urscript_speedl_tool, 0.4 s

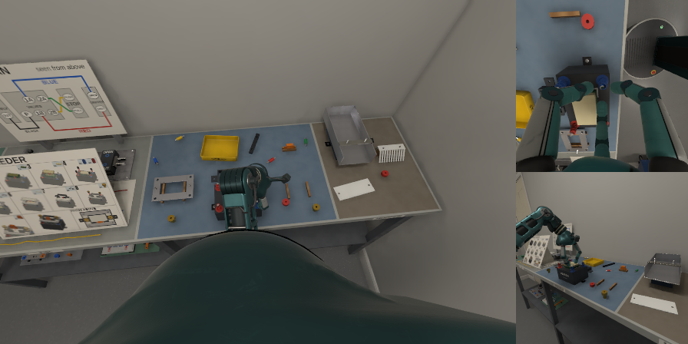R -8 701 323, 4 100 1, -44 3 -90, 31, tips 0 -24 152, 21 12 153, -21 12 153. Base. Camera 1688, 0 86 52, 100 0 0

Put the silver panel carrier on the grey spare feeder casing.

speedl(in_tool([-0.184, 0.026, -0.094, 0.74, -0.75, 0.34]), a=5)
rq_move(115)
set_thumb([0.000, -0.056, 0.000])
set_index([0.050, 0.029, 0.000])
set_middle([-0.049, 0.028, 0.000])
set_base([0.000, 0.000, 0.000])
